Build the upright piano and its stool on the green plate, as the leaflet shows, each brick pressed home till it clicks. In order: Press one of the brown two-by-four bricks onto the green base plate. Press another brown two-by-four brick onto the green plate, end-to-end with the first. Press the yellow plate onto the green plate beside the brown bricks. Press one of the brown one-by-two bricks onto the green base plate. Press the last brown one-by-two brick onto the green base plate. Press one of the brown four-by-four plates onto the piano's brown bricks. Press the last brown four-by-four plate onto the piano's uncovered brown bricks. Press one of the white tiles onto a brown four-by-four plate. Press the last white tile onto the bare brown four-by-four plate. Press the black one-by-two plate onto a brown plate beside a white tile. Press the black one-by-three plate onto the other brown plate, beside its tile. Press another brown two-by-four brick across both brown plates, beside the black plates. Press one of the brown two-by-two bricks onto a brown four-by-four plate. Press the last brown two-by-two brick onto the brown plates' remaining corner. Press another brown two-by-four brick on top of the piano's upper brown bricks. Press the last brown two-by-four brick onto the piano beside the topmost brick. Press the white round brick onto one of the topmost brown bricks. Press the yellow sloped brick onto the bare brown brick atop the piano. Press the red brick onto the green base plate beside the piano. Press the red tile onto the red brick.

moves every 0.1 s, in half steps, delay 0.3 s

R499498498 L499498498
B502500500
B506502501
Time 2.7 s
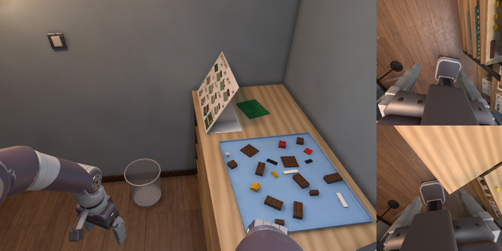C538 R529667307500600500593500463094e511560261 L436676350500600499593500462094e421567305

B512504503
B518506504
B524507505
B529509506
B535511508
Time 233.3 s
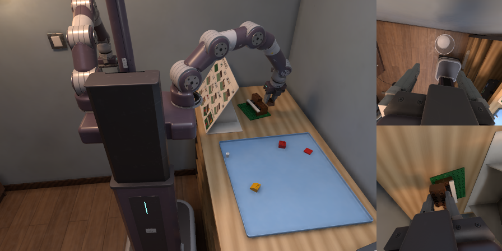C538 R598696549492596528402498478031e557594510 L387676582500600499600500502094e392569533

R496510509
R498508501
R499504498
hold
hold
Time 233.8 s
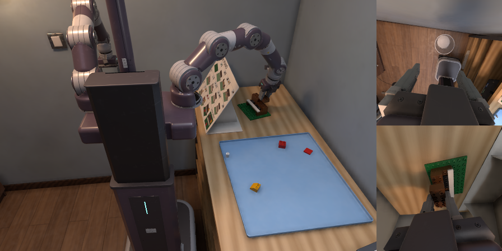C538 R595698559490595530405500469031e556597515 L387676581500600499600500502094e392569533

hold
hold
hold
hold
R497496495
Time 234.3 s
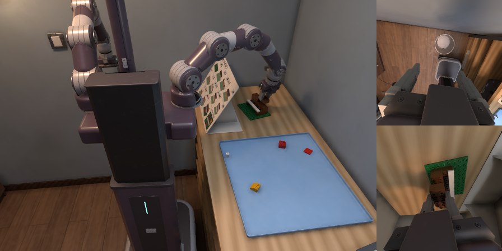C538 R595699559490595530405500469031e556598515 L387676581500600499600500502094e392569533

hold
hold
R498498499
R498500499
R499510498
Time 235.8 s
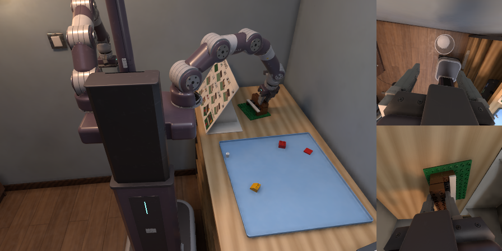C538 R595705559491595530405501469031e557602516 L387676581500600499600500502094e392569533

hold
hold
hold
R498510499500500500500
R499500498500500500510
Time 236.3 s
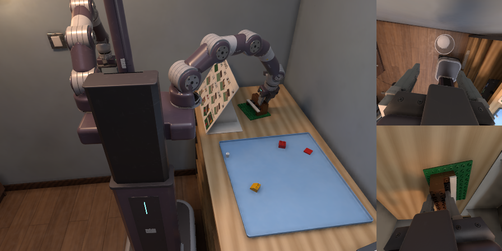C538 R595706559490595531405501469031e558604516 L387676581500600500600500502094e392569533

R499498498500500500509
R500492500
R497472497
R497458497
R497466497494500498500
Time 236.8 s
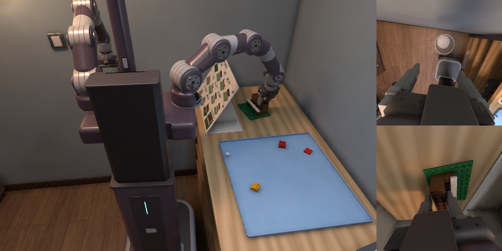C538 R595707559490595530405500469040e557603516 L388676582500600499600500503094e392569533

R499482498488500497500
R501494498485500496500
R501498498483500495500
R499498498481500493500
R497498497481500493500
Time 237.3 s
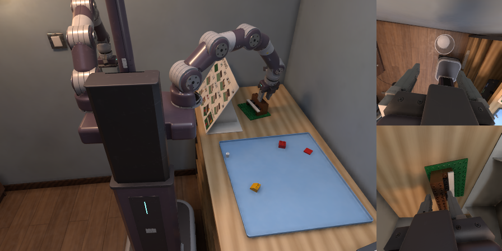C538 R595700559492596525405500469040e556598516 L387676581500600499600500503094e392569533

R497498495483500495500
R497498495483500495500
R499498498483498493500
R499498498486500496500
R499498498492500498500
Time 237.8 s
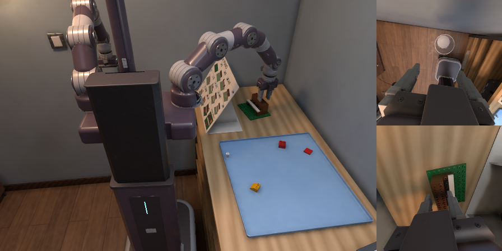C538 R595700558497600508405500469040e553598521 L387676581500600499600500502094e392569533

hold
hold
R497496497500500500473
hold
hold
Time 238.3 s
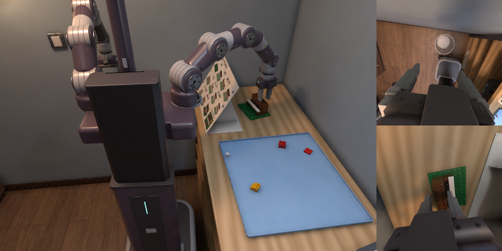C538 R595700558500600500405500468040e552599524 L387676581500600499600500502094e392569533

R498498499
R498500499
R499506498
R499514498
R499518498
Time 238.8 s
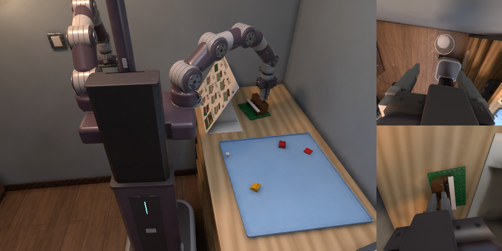C538 R595700558500600500405500469013e552599524 L387676581500600499600500502094e392569533

R499518498
R499522498
R499530498
R497532497
hold
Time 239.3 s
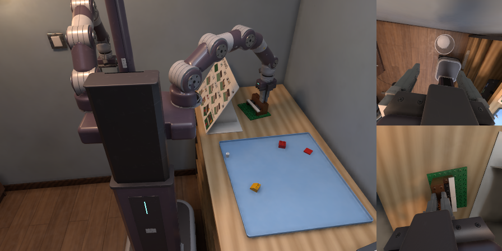C538 R595703558500600500405500469012e553602525 L387676581500600499600500503094e392569533

hold
R499514498
R499496496
R496480482500496500500
R495468464502490501500
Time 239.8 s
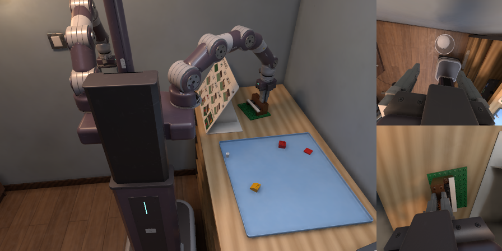C538 R595703558500600500405500469012e553603525 L386676581500600499600500502094e392569533

R492472430502482501500
R487486401500474500509
R487496391500472500500
R489500392498470499508
R487500391498470499500
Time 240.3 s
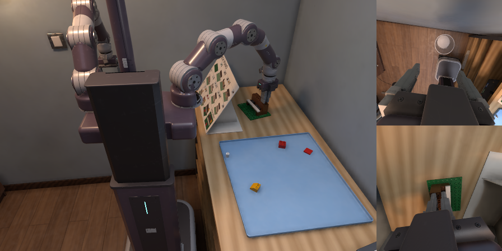C538 R594698547500600501409500459013e552594520 L387676581500600499600500502094e392569533

R485500391498470499500
R482500390498470499500
R478502389498470501500
R473502391499470502500
R465504398500470500500
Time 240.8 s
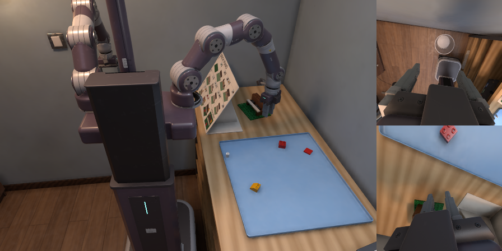C538 R591699518500600501424501435030e553585504 L387676581500600499600500502094e392569533

R446508405500468500500
R432512414499468502500
R416514426499470504500
R408516441500470506500
R402518449501470511500
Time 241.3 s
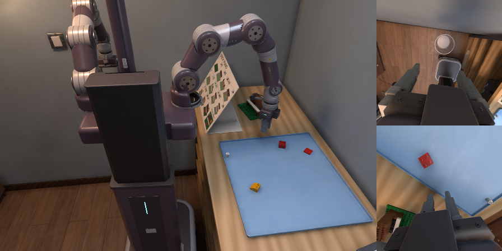C538 R581701491500600502446501416030e552580487 L387676581500600499600500502094e392569533

R398518454503470513500
R401518459504474516500
R410516466504476516500
R422516473502480515500
R439514480500486515500
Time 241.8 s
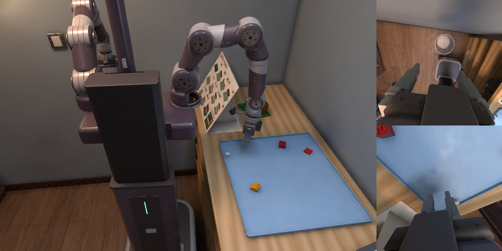C538 R556705476491600503472501404030e548580476 L387676581500600499600500502094e392569533

R458516487501492511500
R477516492500494506500
R489510495
R496502499499500502500
R498498499
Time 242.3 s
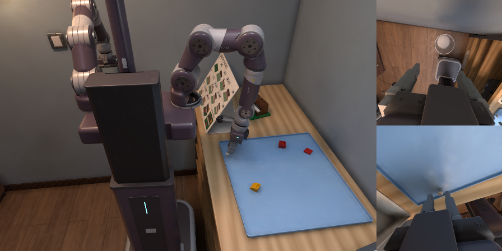C538 R540710470480598504485501401030e548584468 L387676581500600499600500502094e392569533

hold
R500500500
R500514500
R502528501
R502530501
R500526500
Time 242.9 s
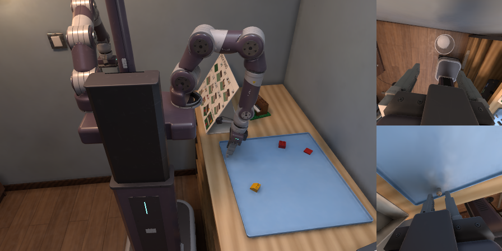C538 R539711469478598503486500401030e549586468 L387676581500600499600500502094e392569533

R498514499
hold
hold
R498500499500500500470
R499500498
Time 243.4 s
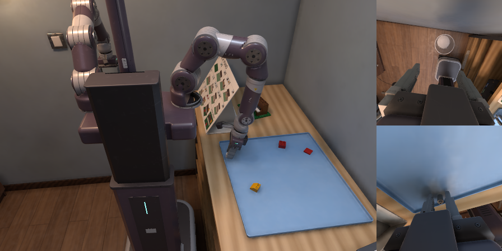C538 R540718470478597503486500401030e552592467 L387676581500600499600500502094e392569533

hold
hold
R498498499
hold
hold
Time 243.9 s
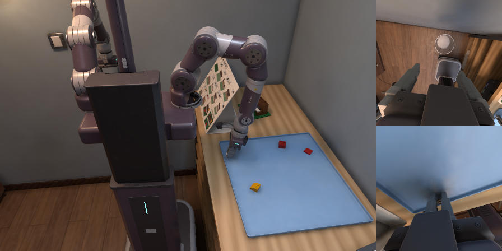C538 R540718470478598503486500401014e552593467 L387676581500600499600500502094e392569533

hold
hold
hold
R500500500
hold
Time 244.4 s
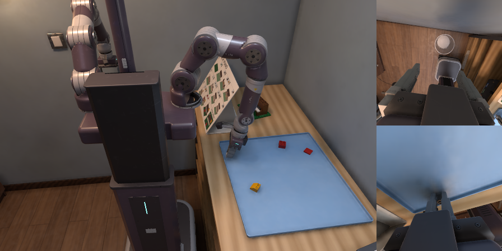C538 R540718470478598503486500401014e552592467 L387676581500600499600500502094e392569533

hold
R510480503499504498500
R523462508500510494500
R546464514499520489500
R565472519497528487500
R577476522495532486500
R580478525495534486500
R580478527497536489500
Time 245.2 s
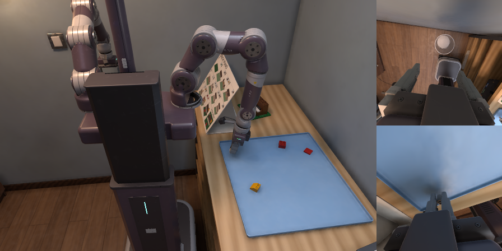C538 R545712472483598504477500403014e551586470 L387676581500600499600500502094e392569533

R579476529497536489500
R574476534496536491500
R570478541498536493500
R563480550497536495500
R557480558499536498500
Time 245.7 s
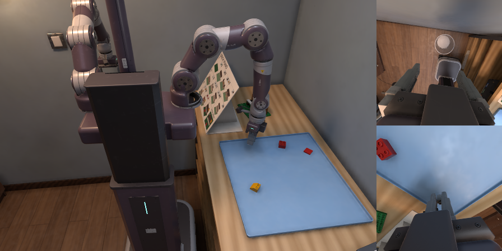C538 R567706479495600502447499415014e553581478 L387676581500600499600500502094e392569533

R545482566499536498500
R532486573501538498500
R522486582501538498500
R514488588501538498500
R508490593502536499500
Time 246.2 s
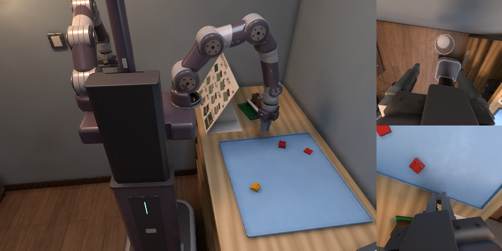C538 R583701494499600500421499438014e555581489 L387676581500600499600500502094e392569533

R504490594504536501500
R502490594504538501500
R501490591504538499500
R501490591504536499500
R501492591506536500500
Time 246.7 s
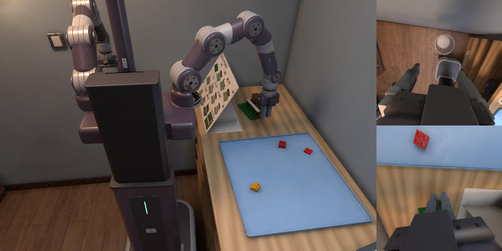C538 R588699519500600500405499470014e553582504 L387676581500600499600500502094e392569533

R500492593508536500500
R502492594511536499500
R502494594513536497500
R501494591515534498500
R502496587516532496500
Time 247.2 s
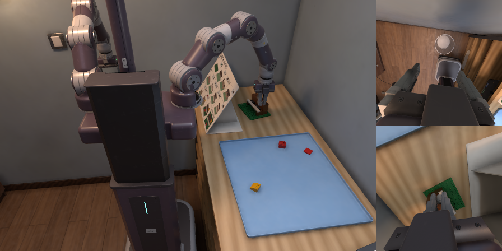C538 R588696545500600503400500504014e550586517 L387676581500600499600500502094e392569533

R502498577516528496500
R502498563514524495500
R502500546512518495500
R500506531507512496500
R499510518505508497500
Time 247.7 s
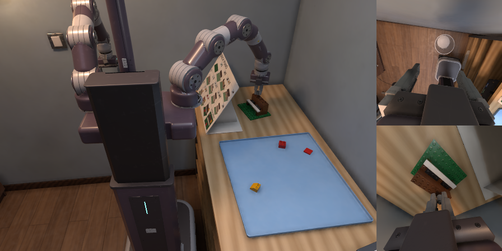C538 R589696570505599514406500535014e547592527 L387676581500600499600500502094e392569533

R500510508
R498510499
hold
hold
hold
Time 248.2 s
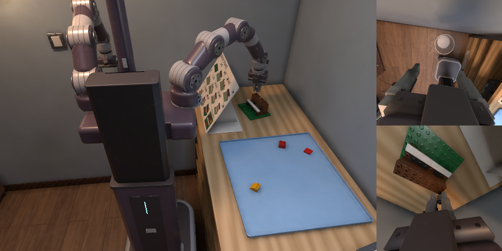C538 R590698578510598519411500545014e546596530 L387676581500600499600500502094e392569533

hold
hold
R499496498
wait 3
R497500497501500498500
R497504497
R497506497
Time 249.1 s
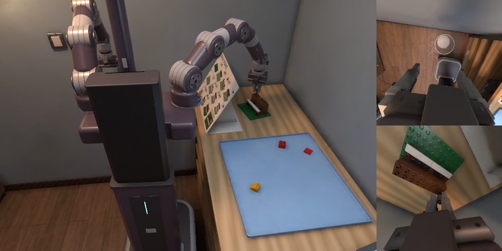C538 R590699578510598519411500545014e546596530 L387676581500600499600500502094e392569533

R499506498
R499508498
R499510498
R499508498
hold
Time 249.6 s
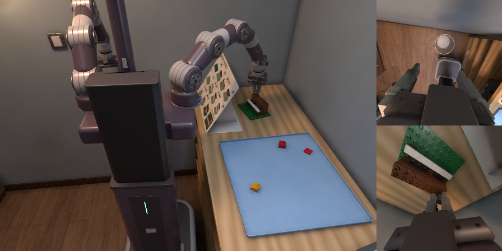C538 R589700578511597520411501545014e546597531 L387676581500600499600500502094e392569533

hold
R499500498
R499498498500500500510
R499498498500500500509
R499496498
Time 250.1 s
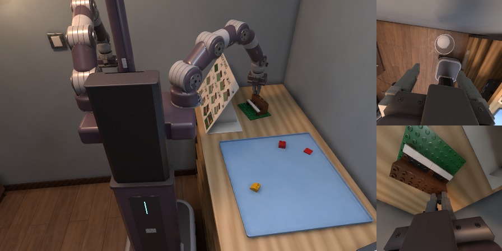C538 R589701578511597520411501545014e547598531 L387676581500600499600500502094e392569533

hold
R497492495
R497474489500498500500
R495452478499494498500
R490446452497482497500
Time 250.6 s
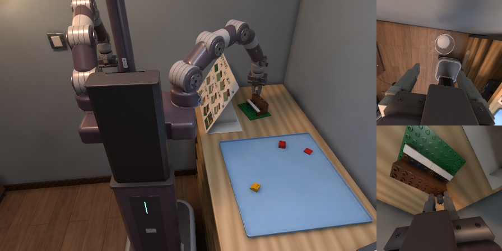C538 R589701578511597520411501545023e547597531 L387676581500600499600500502094e392569533

R483450425495470497507
R482458412493464496500
R480466410490462497511
R480472410490462497500
R482476412490464497504
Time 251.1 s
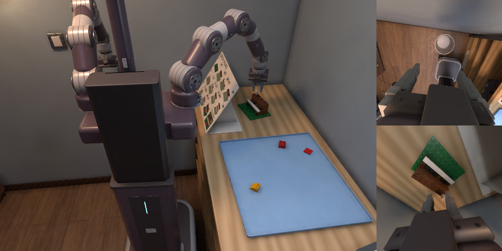C538 R587690566511598519405504530030e545585524 L387676581500600499600500502094e392569533

R483478415492464498500
R481480416492462498500
R482482419492462498500
R484486421492464498500
R483488423492464498500
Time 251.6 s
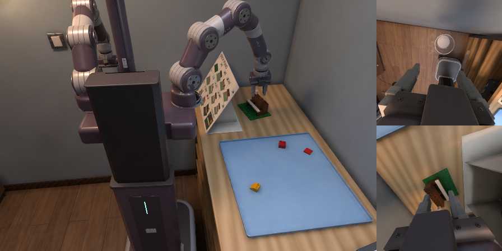C538 R583683543508598516401509495046e542573511 L387676581500600499600500502094e392569533

R484488428492462498500
R484488428492462498500
R485490430492464500500
R485490430492464500500
R485492430494462500500
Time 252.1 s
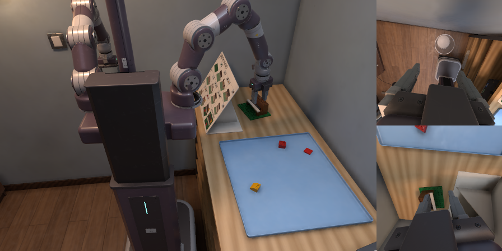C538 R579680522506599512409510460046e539566500 L387676581500600499600500502094e392569533

R485492432494462500500
R484494434494462498500
R485496432494462498500
R487496432494462500500
R486496434494464500500
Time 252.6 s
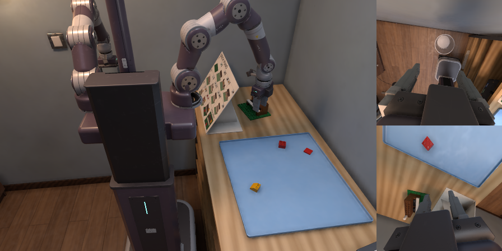C538 R576677504503600509428508431046e537563491 L387676581500600499600500502094e392569533

R486496434494464500500
R486498434493462502500
R484498434493462502500
R484498434496462501500
R487500432496462501500
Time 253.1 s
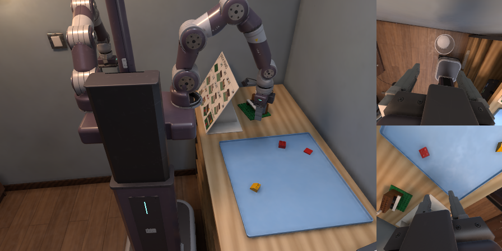C538 R573677487501600505456505410046e535561482 L387676581500600499600500502094e392569533

R485502430495462503500
R485504430495462503500
R485506430495462503500
R484508428495462503500
R485510426495462503500
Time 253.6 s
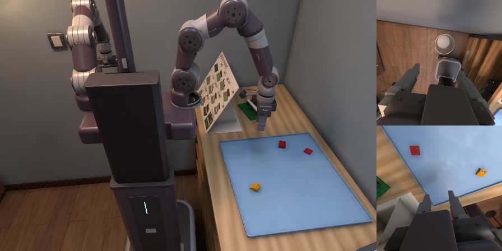C538 R569677469498600502490502400046e534561474 L387676581500600499600500502094e392569533

R485514426495462503500
R485518424495464503500
R485522424495462503500
R485530424495462503500
R485540424497462505500
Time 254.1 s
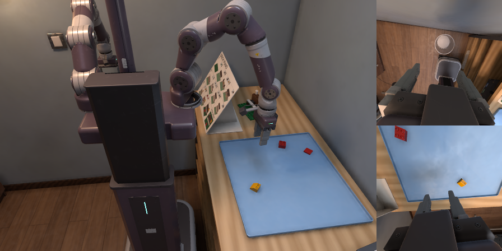C538 R566680450496600498526499403046e534563464 L387676581500600499600500502094e392569533

R485554430497462505500
R487564441495464503500
R488570458497466503500
R492570475497470503500
R495562486497476503500
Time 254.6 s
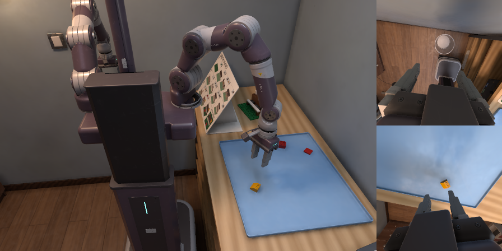C538 R562692430494600495558499418046e538571451 L387676581500600499600500502094e392569533

R497546495498482501500
R499524498498490501500
R500506500498496499500
hold
R498498499
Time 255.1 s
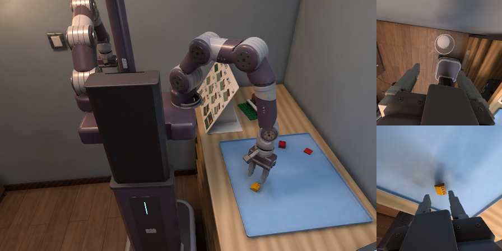C538 R561708425492599492574500433046e544585444 L387676581500600499600500502094e392569533

hold
hold
hold
R499500502
hold
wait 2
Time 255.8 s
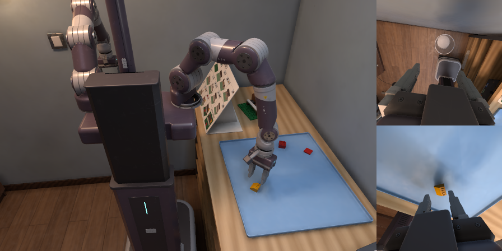C538 R561708425492599491575500434046e544586444 L387676581500600499600500502094e392569533

R498510499500496500500
R498520499500494500500
R498516499
hold
hold
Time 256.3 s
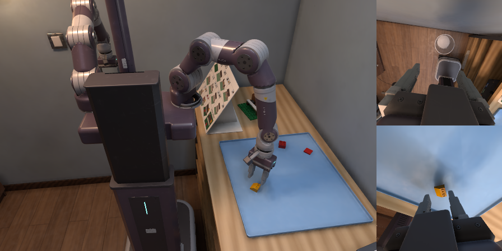C538 R561710425492599491576500435046e545587444 L387676581500600499600500502094e392569533

hold
R502492509500506500500
R506490518501514498500
R508490519501524496500
R507492514501532496500
R505492512499534496500
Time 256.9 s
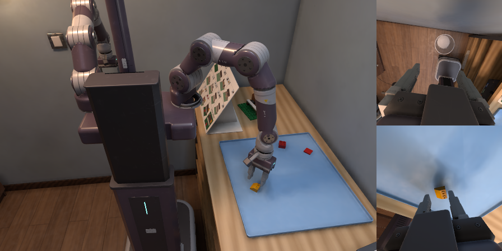C538 R561711426492599491576500435046e546589444 L387676581500600499600500502094e392569533

R504492509500536494500
R502494509502536494500
R501494511503536497500
R503494511503536497500
R504494509502536494500
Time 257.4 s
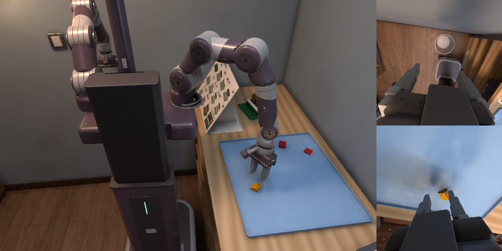C538 R563709430494600493554497416046e545587447 L387676581500600499600500502094e392569533

R502494509502534494500
R502494509501534496500
R504494509503536497500
R503494511503536497500
R503494511503534497500
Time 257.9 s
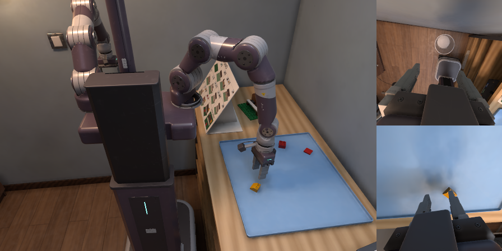C538 R564708432497600496522497403046e545585447 L387676581500600499600500502094e392569533

R503494511503532497500
R504494509502526499500
R502494507502520499500
R501496504501514498500
R501496504501510498500
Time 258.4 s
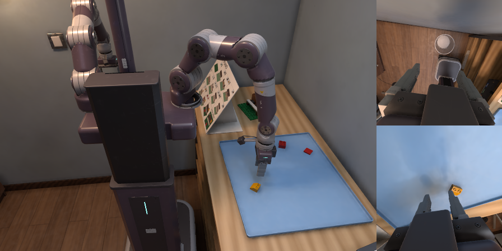C538 R566706435499600499489499401046e544584449 L387676581500600499600500502094e392569533

R500496506500506500500
R500494506
hold
hold
hold
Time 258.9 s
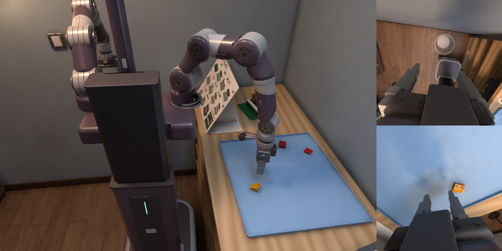C538 R567706437500600500476499403046e544583450 L387676581500600499600500502094e392569533

B497501497
B489505490
B483508485
R496498493502502499500 B485507487
hold
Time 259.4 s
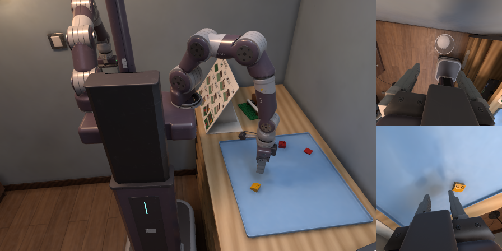C538 R566705437500600499476499403046e544583449 L388676581500600499600500502094e392569533

R501500504500500500500
hold
hold
hold
hold
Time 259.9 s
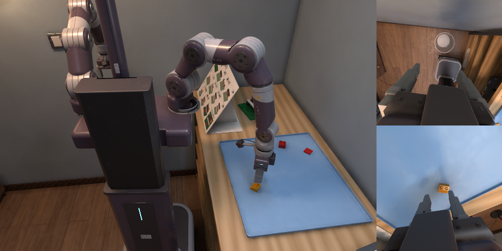C538 R563705426500600501472501404046e541583440 L388675576500600500600500499094e392569529

hold
hold
hold
hold
R491508496500506500500
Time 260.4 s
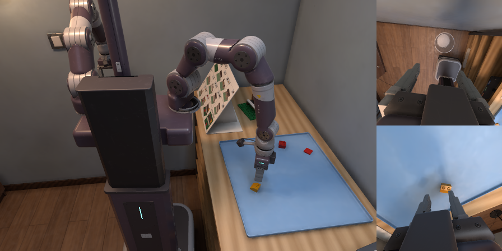C538 R563705427500600500472500404046e541583440 L389676577500600500600500499094e392569529

R485516493500516500500
R485516493500526500500
R489512493500532500500
R491510496500530500500
R490508498498526500500
